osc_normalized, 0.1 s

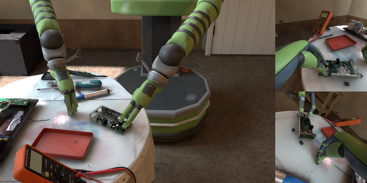R 775 -331 16, 2 -1 -100, 90 43 1, 1, tips 15 32 146, 23 49 144, 6 47 144. L 842 -127 37, -11 -49 -87, -98 21 1, 27, tips 15 -19 147, 24 -58 144, 7 -64 142. Camera 1600 -33 604, -85 -6 -52, -6 100 -2

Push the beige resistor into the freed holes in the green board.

[0.000, 0.000, 0.000, 0.000, 0.000, 0.000, 1.00, 0.000, 0.008, -0.001, 0.000, -0.009, 0.000, 0.000, 0.000, 0.000, 0.000, 0.000, 0.000, 0.000, 0.000, 0.000, 0.80, 0.000, 0.000, 0.000, 0.000, 0.000, 0.000, 0.000, 0.000, 0.000]
